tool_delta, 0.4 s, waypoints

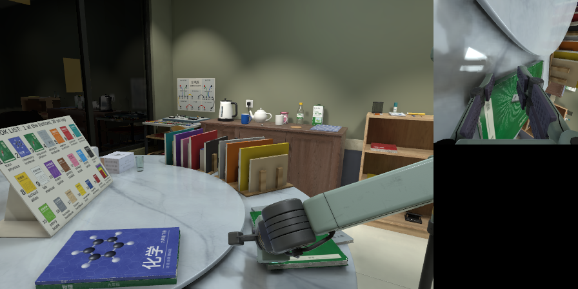R 107 371 584, -3 64 77, -2 -77 64, 37. Base. Camera 379, 0 21 98, 100 -1 0

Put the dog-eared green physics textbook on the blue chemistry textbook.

R466491489500513489501 B500500500
